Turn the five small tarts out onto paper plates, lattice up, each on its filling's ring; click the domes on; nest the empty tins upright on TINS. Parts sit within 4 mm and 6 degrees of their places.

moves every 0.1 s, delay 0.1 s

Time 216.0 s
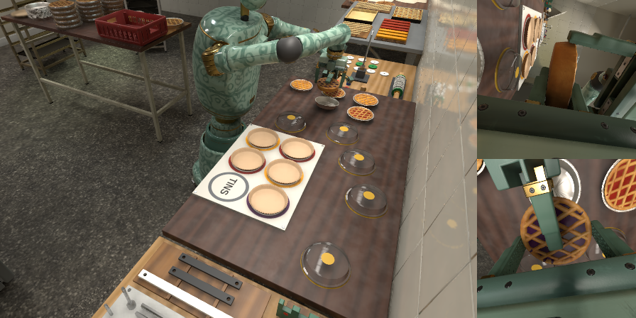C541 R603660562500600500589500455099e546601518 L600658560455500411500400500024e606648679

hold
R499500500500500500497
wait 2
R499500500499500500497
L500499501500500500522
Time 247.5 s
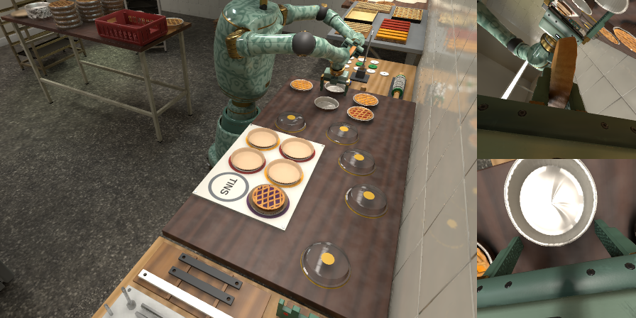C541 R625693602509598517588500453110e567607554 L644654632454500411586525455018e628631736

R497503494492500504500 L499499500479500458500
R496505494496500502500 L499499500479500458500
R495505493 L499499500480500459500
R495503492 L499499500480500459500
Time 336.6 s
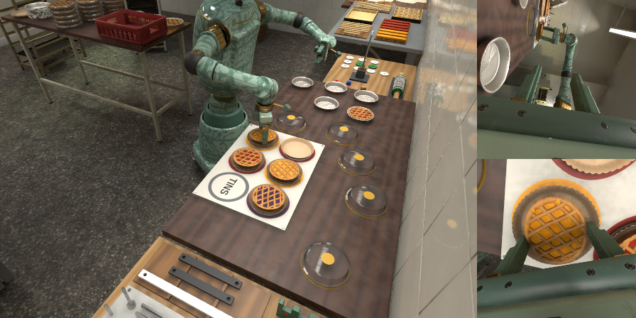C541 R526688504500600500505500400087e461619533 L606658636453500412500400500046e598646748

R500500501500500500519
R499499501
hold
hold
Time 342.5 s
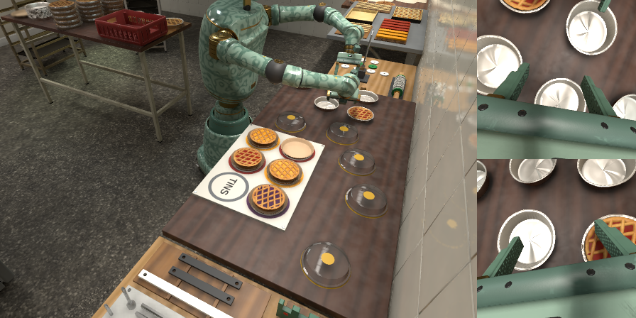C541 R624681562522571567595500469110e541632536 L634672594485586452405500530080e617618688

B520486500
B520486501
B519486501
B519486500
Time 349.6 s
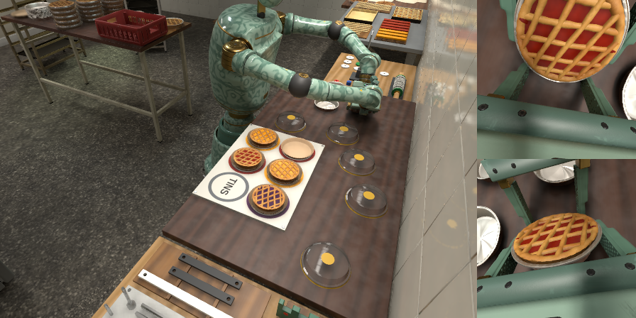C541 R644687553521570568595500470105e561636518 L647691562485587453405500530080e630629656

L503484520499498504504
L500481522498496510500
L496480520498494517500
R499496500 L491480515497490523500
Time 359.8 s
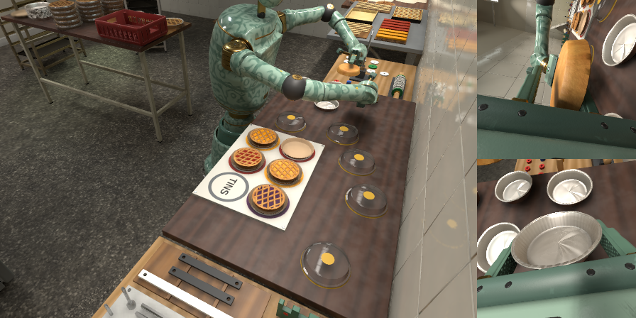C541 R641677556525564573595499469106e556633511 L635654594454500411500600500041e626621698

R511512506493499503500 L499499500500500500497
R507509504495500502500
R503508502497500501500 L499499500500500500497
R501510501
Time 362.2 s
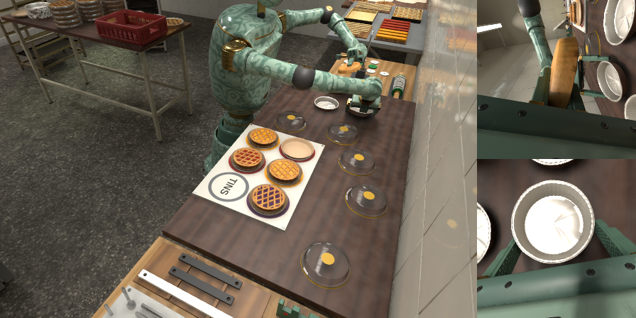C541 R643691552514588545595500470110e564628523 L635654594454500411545586477019e626625700

R498502495482500505500 L499499500480500460500
R497502495482500505500 L500499500480500459500
R497501495483500505500 L499499500480500459500e498508503
R498501495485500505500 L499499500480500459500
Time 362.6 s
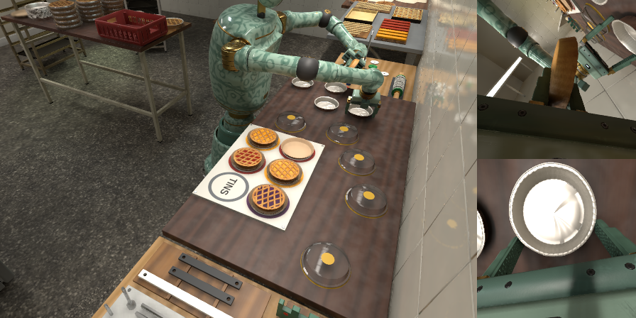C541 R642692550507598521595500470110e568623530 L635654594454500411583535457018e625630702

R498502495488500504500 L499499500479500458500
R498504494493500502500 L500500501479500458500
R497505493497500501500 L500499501480500459500
R497504492498500500500 L499499500480500459500
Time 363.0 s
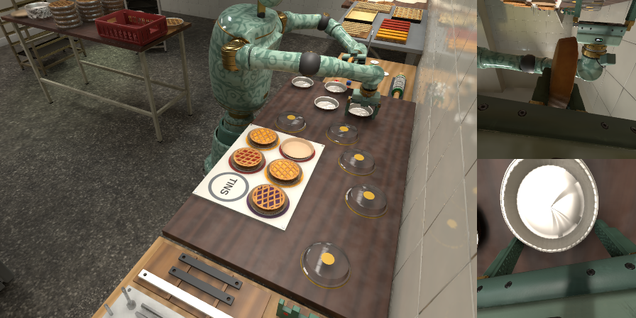C541 R642694547503600509595500470110e570622534 L635654594454500411584466457018e624635703

R497500491 L499499500480500459500e499507501
R497493492500500500500 L499499500479500459500
R497486493501500500500 L499498500480500460500
R497478496 L499499500481500462500
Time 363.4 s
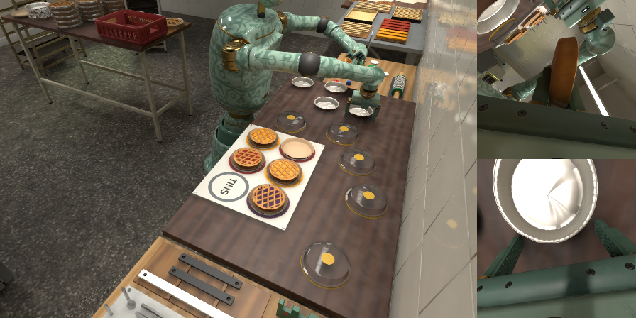C541 R641691543503600509595500470110e569620531 L635654594454500411546414477019e623639704

R499471501501500499500 L499499500484500467500
R502467512 L499499500487500473500
R504468519 L499500500490500480500
R505474520 L499500501493501487500
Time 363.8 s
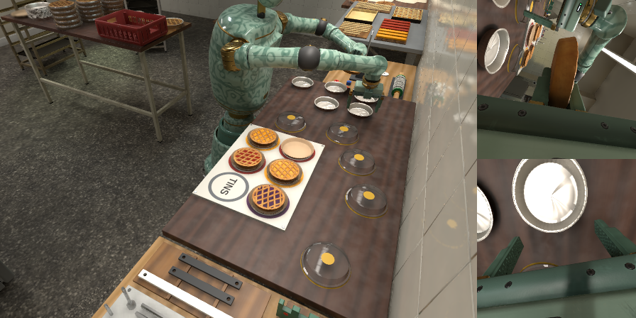C541 R642678547504599509595499470110e568613533 L635654594454500411506400497019e622642704

R504483514 L500499501496500493500
R501492507 L500499500499500497500
L499499500500500499500
hold
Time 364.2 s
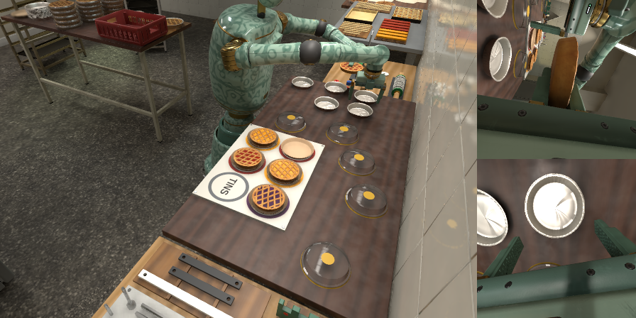C541 R643674551504599509595499469110e569611536 L635654594454500411499400500019e622643704

R500499500
hold
hold
R499491499499502501500 L497499497
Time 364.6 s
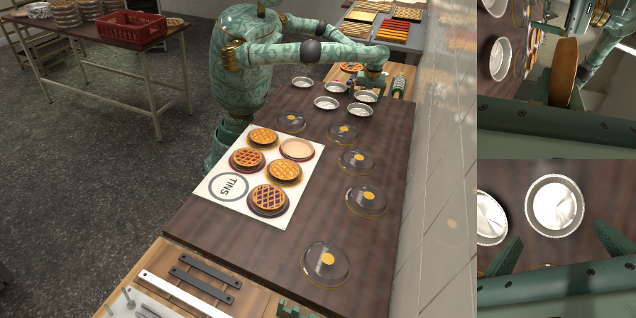C541 R643674551504599509595499469110e569611536 L635654594454500411499400500019e622643704

R498481498498504501500 L495500494
R497467497496507502500 L491501488
R494457498495509502500 L488503483e504501491
R488457503495509502500 L483504477
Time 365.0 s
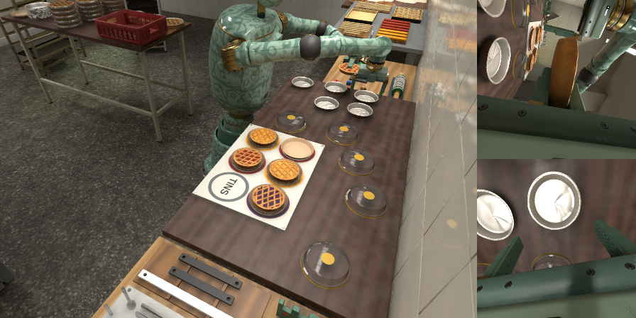C541 R642661550502600504592500460110e569604539 L631655589454500411500400500019e623643701

R479464509496507502500 L480505473
R468475516498504501500 L479505470
R460485523e475466479 L480505471
R457491526 L483504475
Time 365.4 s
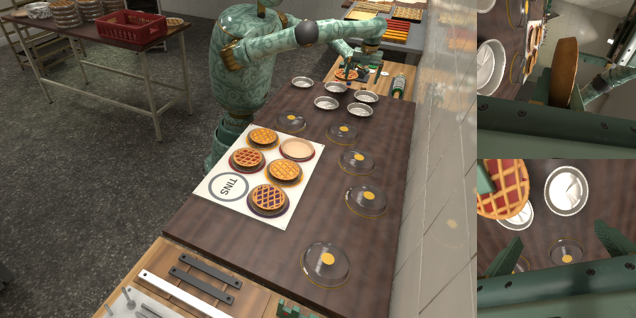C541 R630650557501600500589499454110e561590534 L623657577454500411500400500019e625646694

R459493525500500501500 L486503481
R468496519 L490503487
R479497513 L494501492
R490498507 L497500497
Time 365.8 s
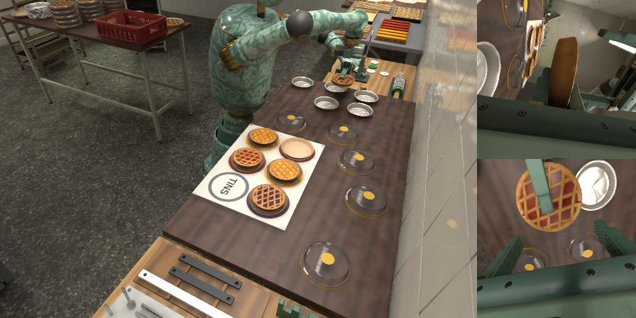C541 R616648565500600500589499454110e554583529 L618659570454500411500400500019e626648689

hold
R499500500
L500499500
hold
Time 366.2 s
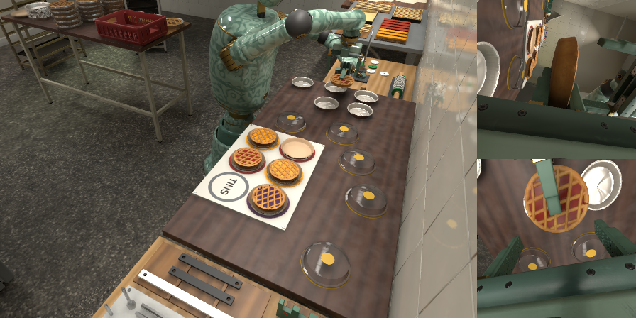C541 R616647565500600500589500454110e553583529 L618659570454500411500400500019e626648689

hold
R500506499
R501513497
R501521495
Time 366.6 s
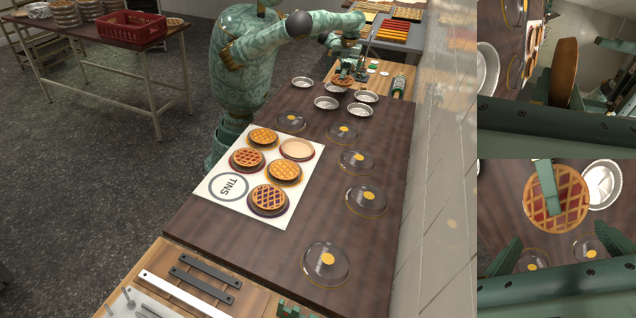C541 R616650565500600500589500454110e554584528 L618659570454500411500400500019e626648689

R502526496
R504522502
R506514509
R507506515
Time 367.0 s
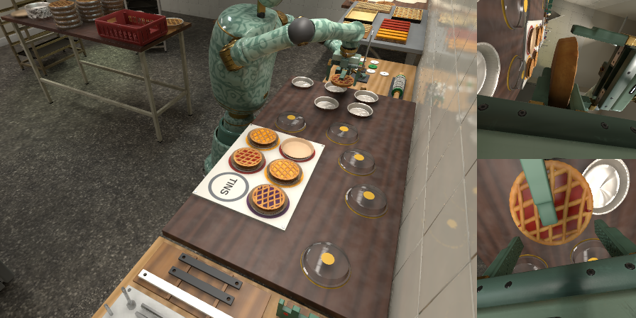C541 R618660565500600500589500454110e557589528 L618659570454500411500400500019e626648689

R508502518
R507500515
R504499510
R501499505
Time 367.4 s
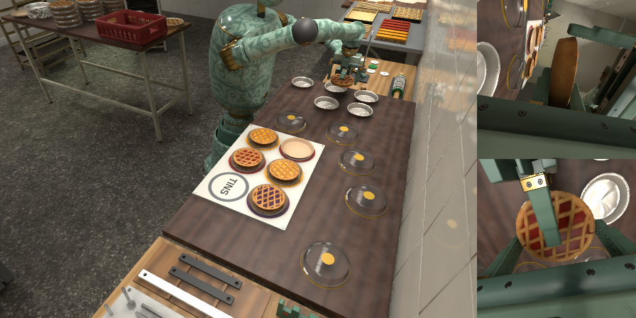C541 R621660571500600500589500454110e561591534 L618659570454500411500400500019e626648689

hold
hold
R500499500500500500497 L500499500500500500510
L499499500500500500506
R499499501500500500497
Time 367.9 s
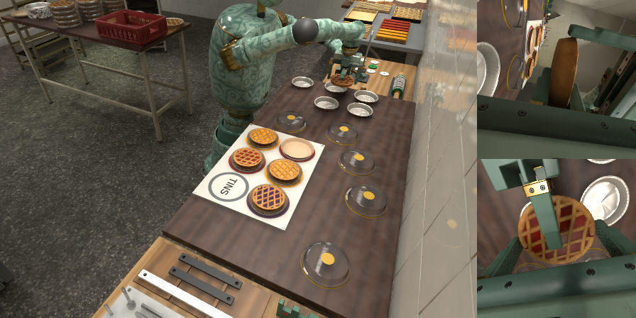C541 R621660572500600500589500454107e561591534 L618658570454500411500400500029e626648689

hold
R499500500
R499500500500500500497 L500499500
hold
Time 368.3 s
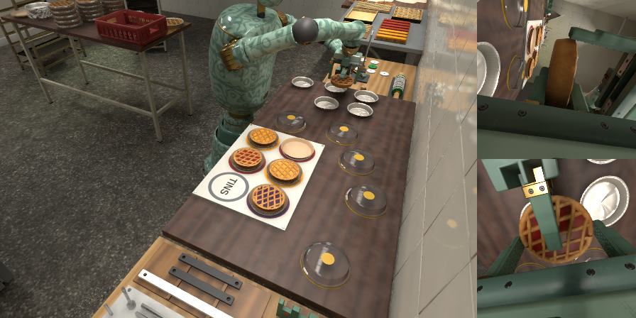C541 R621660572500600500589500454104e561591534 L618659570454500411500400500025e626648689

hold
R499500500500500499497
hold
R499500500500500500500
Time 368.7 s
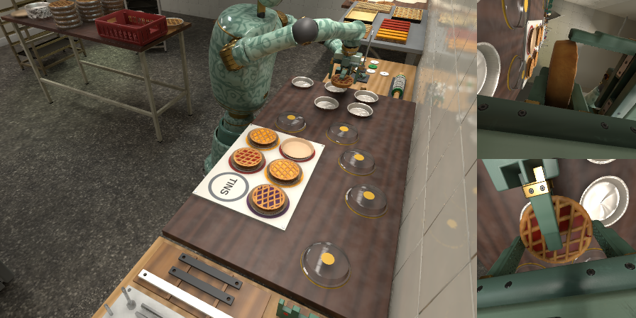C541 R621660572500600500589500454101e561591534 L618659570454500411500400500025e626648689

R500500500500500500497
hold
hold
R499500500500500500497
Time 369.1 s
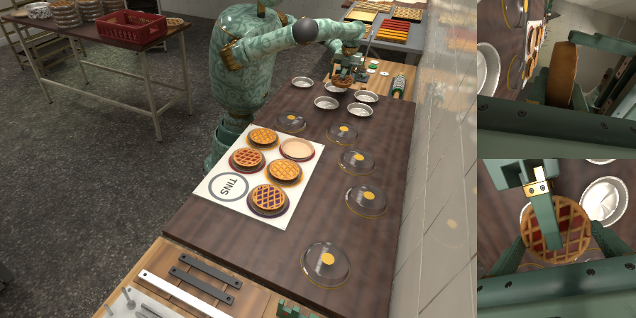C541 R621660572500600500589500454098e561591534 L618659570454500411499400500025e626648689

hold
hold
R499500500500500500497
hold
hold
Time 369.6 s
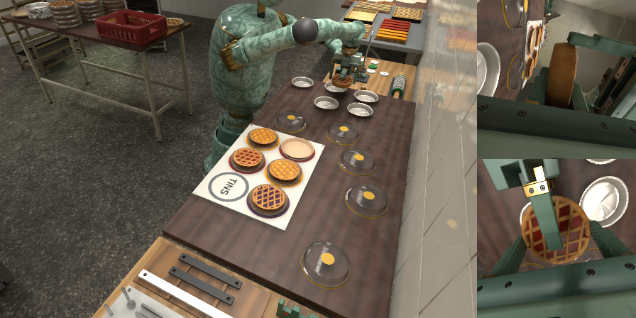C541 R621660572500600500589500454095e561591534 L618659570454500411500400500025e626648689

R499500500500500500497 L499499501499500500521
hold
hold
R500499501500500500497
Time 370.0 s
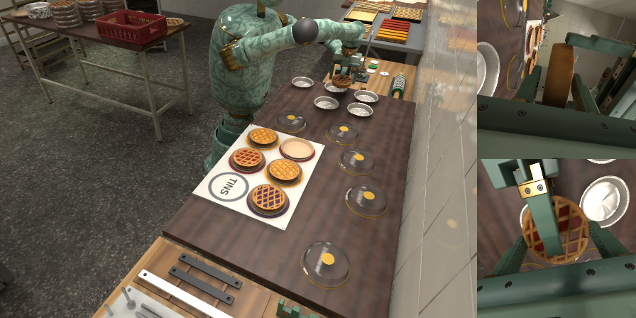C541 R621660572500600500589500454093e561591533 L618659570454499411500400501046e626649689

L500499501
L502499505
R499498500500500500497 L505500512
L510500523
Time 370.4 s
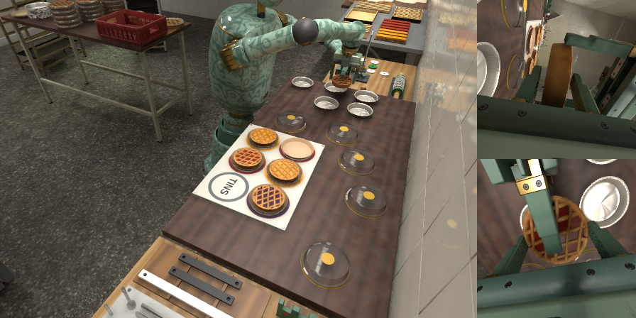C541 R621660572500600500589500454090e561591534 L619659573454499411500400501046e625648691

L515499531
L516499534
R499499499500500500497 L515500533
R496500495500501500500 L512500525
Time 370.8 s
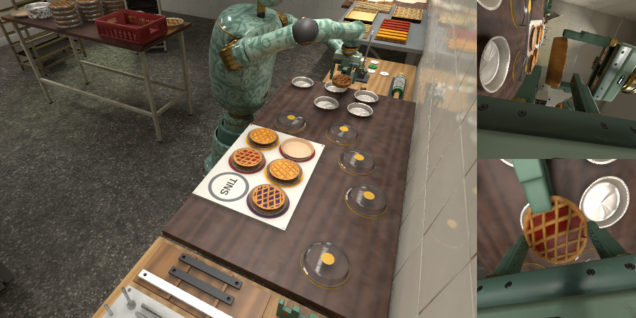C541 R621660572500600500589500454089e561591533 L627659586454500411500400501046e622646701

R491502489499502500500 L507499516
R485503479500504500500 L503499507
R479505470500506500500
R473507461500507500497
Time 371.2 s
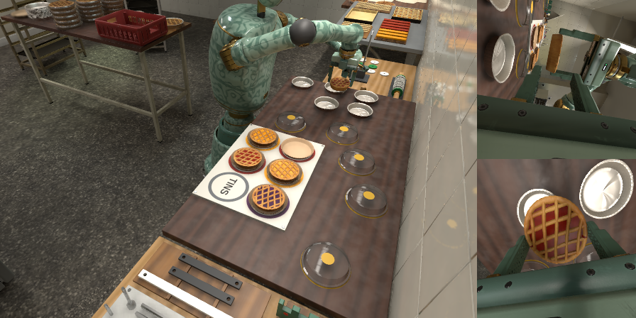C541 R615662563500600500586500449088e556590525 L629659591454499411500400501046e621646703

R469508457500507500500
R468508456500507500500
R468508455500508500500e465498468
R468508455500508500500
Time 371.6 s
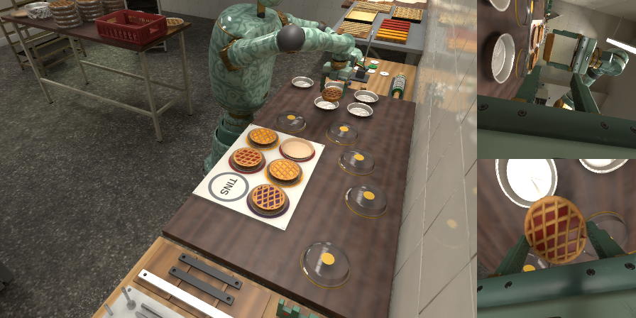C541 R601666544501600500580500440086e541589509 L629659590454499411500400501046e621646703

R468507455499508501500
R468508454499508501500
R468508455500508501500e459512473
R468508455500508500500e457522472
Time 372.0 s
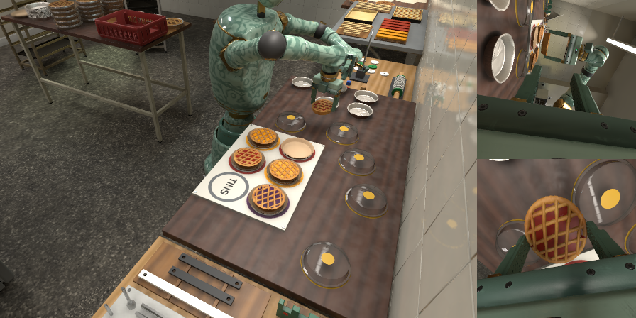C541 R587670525500600501572500430086e524593497 L629659591454499411500400501046e621646703

R468508454499508500500e456525475
R468508453499508501500e456528479
R468508454499508501500e458528484
R468508455499508501500e458524489
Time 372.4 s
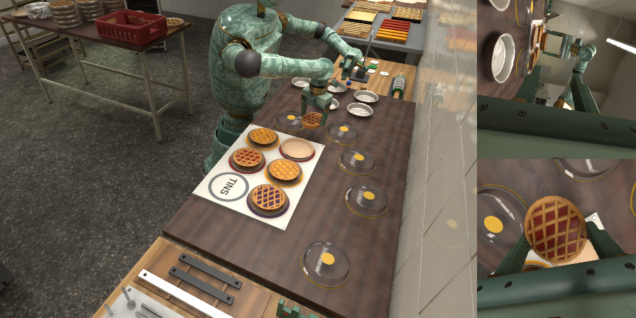C541 R573674506501600500563500422086e504604488 L629659590454499411500400501046e621646703

R469508457499507500500e461523493
R473507462499506500500e467521496
R478505468499506501500e475516498
R484503477500504501500e485510500
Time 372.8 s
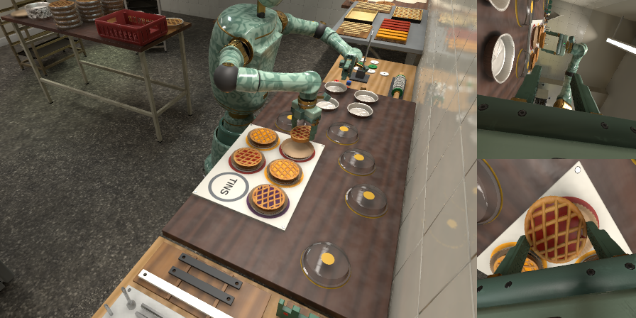C541 R561677490501600500555500417086e489613486 L629659590454499411500400501046e621646703

R490502486500502501500e491503501
R495500493 Le501496501
R499499498499501500500
hold
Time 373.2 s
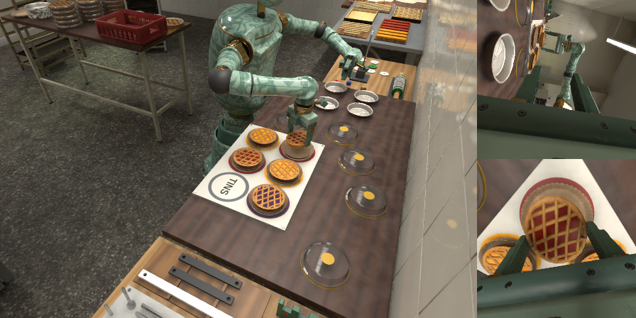C541 R559678486500600500554500416086e486614486 L629659590454499411500400501046e622645703

R500499501500500500500
R500500500
R500506500
R499512500
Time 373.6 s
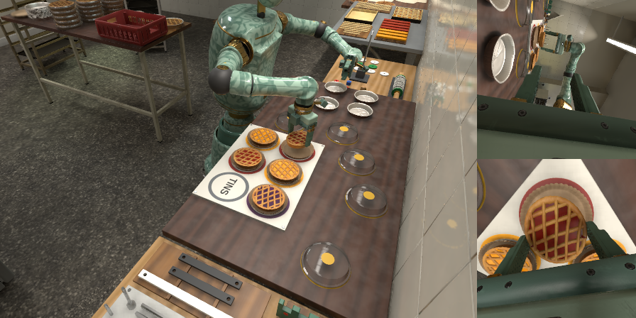C541 R559679486500600500553500416086e487614486 L629659590454499411500400501046e622645703

R499518500
R499520500e501511498 Le500500500
R500515500
R500508500
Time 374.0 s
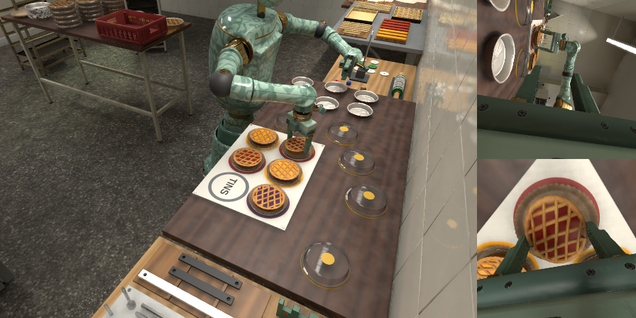C541 R558687486500600500554500416086e487618486 L629659590454500411500400501046e622645703

R500502500
R499500500500500500520
hold
hold
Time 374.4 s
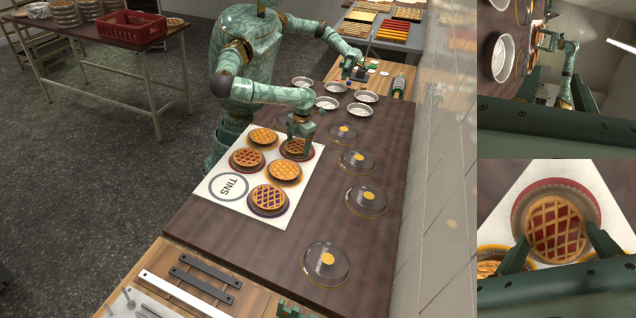C541 R558688486500600500554500416106e487618486 L629659590454499411500400501046e622645703

hold
hold
R500497501
R500495501
R500492500
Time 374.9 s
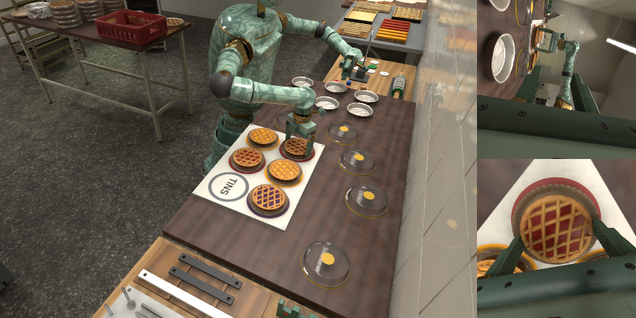C541 R559687486500600500554500416106e487618486 L629659590454499411500400501046e622645703

R499489500500500500504
R499486500
R500485500
R500491501
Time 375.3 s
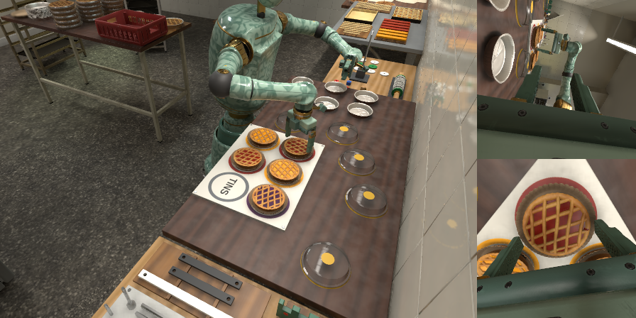C541 R559681486500600500554500416110e487617486 L629659590454499411500400501046e622645703

hold
R499499500
hold
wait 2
R504499503500501499460 L501501499502500496460
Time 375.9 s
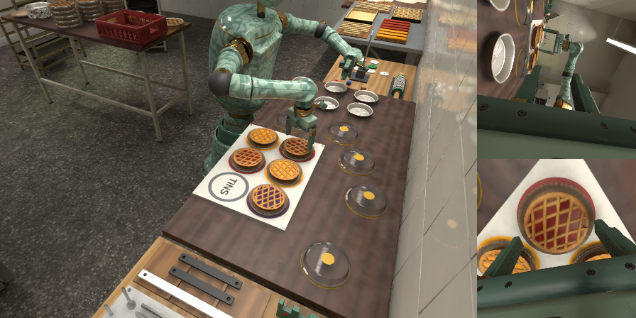C541 R559681486500600500554500416110e487617486 L629659590454499411500400501046e622645703

R509498508501501498460 L503504498504500492460
R516497515502502495460 L506507496507499486466
R525497521502504493460 L508510493510499480500
R533498528504506491460 L510512491513499474500
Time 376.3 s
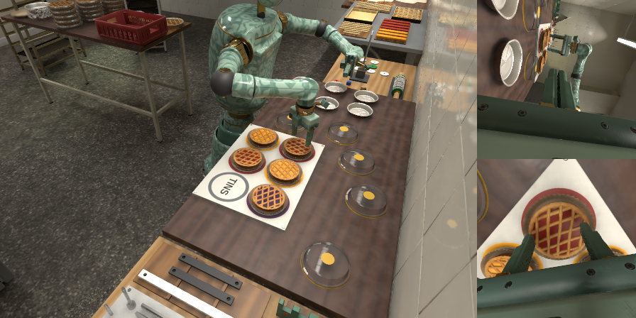C541 R564680490505600502551499414052e491616486 L631661589456513411484402493000e624640701

R540498533505507489463 L513514491515498471500
R542498536505507488500 L515515491516498469500
R543497537505507488500 L516514491516499468500
R543497536505507488500e528500502 L517513491516499468500
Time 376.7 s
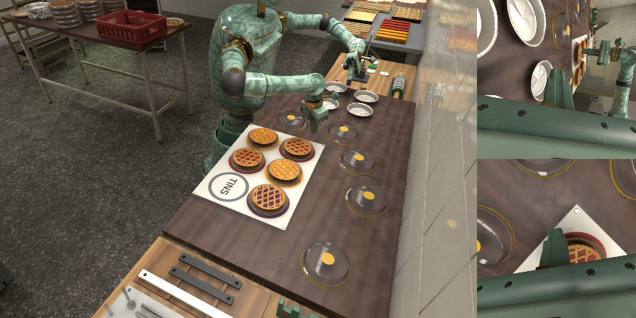C541 R581679504520598506542497409000e502616485 L636668585472549417444422473000e627628696

R544498536505507488500e529500503 L517512492516498468500
R544497536505507487500e531502505 L518511492516498468500e503451471
R543497536505507488500 L518510493515498469500e500452466
R543497535505507488500 L516508494514498473500
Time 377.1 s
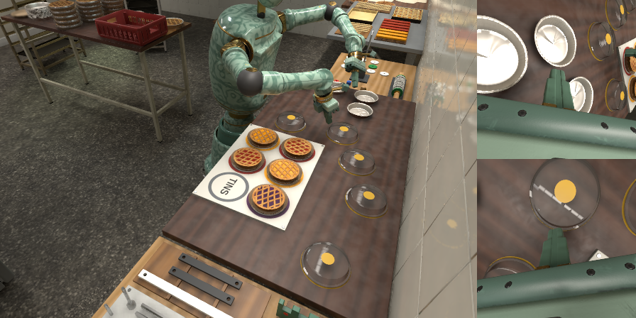C541 R601679519538592509531496405000e516617487 L644673581503572431416464459000e628609684

R543497536505507488500 L513506495512498477500
R542497535504507488500 L510504496508499483500
R540497533504507488500e519506506 L506502497505499489500e502503491
R535497529504506489500e528510513 Le502506497
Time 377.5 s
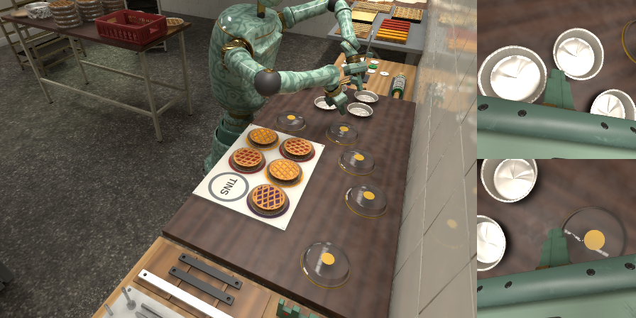C541 R619678534553584510521498402000e531620492 L649676579527577442411497454000e628603675

R529497523503505492500 L500500500501500498500
R520498515502504494500
R512497509501503496500
R505498505
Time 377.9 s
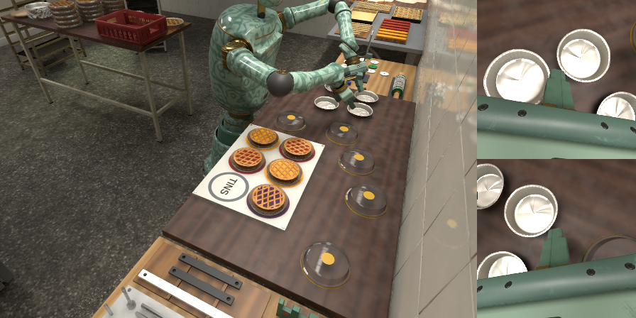C541 R631678543562578509514500401000e539623496 L650676578530577443411501454000e628603675

R502499502500500499500
R500500500
hold
hold
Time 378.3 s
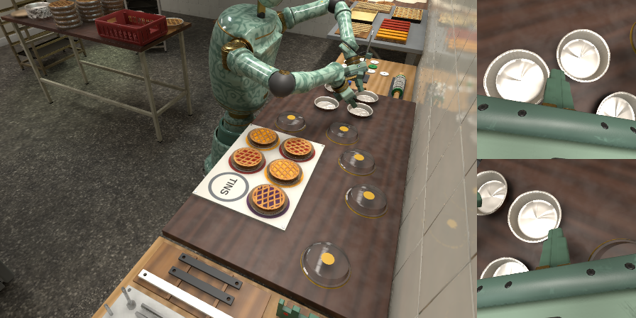C541 R632677544563577508513500401000e539623497 L650676578530577443411501454000e628603675

hold
B499499500
B495495500
B488489500
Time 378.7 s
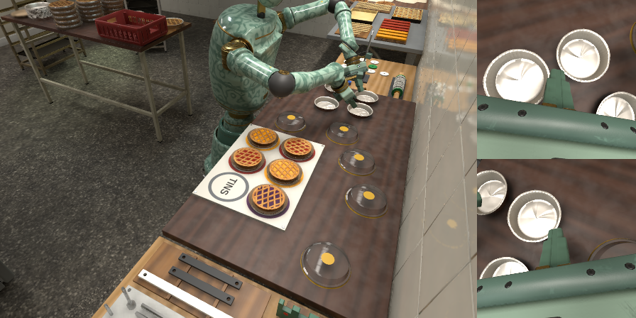C541 R631678543563577508513500401000e538624496 L649677578529577443411500454000e627603675

B482483500
B477478501
B472473501
B467469501
